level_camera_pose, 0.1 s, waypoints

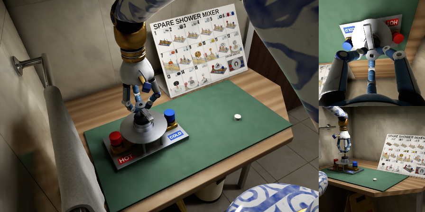R -80 405 504, -1 100 0, -99 -1 16, 25, tips 0 -20 146, 19 10 146, -17 10 145. Camera 566, -4 64 77, 100 6 0
R480601376499600500401499516025t500500500i500500500m500500500

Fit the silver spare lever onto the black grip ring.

R480602376499600501401499516010t500511495i485491492m515493493
